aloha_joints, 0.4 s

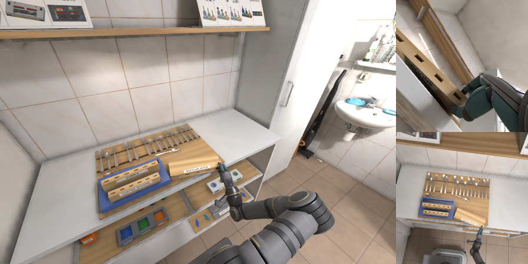R joints 95 74 37 120 -73 -90 -20, 428 -251 27, 97 -22 -12, 11 -3 99, 12, tips 13 22 104, 13 56 105, 5 37 55. Torso joints 450. Base. Head -30 35. Camera 15 113 620, 71 -41 -57, -50 -86 0
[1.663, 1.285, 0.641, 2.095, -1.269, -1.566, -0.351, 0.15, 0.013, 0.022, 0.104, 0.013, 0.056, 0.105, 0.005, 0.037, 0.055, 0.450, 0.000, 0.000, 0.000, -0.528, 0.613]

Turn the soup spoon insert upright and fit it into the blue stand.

[1.699, 1.146, 0.681, 2.199, -1.161, -1.447, -0.322, 0.00, 0.016, 0.055, 0.089, 0.019, 0.023, 0.089, 0.005, 0.038, 0.052, 0.450, 0.000, 0.000, 0.000, -0.528, 0.613]
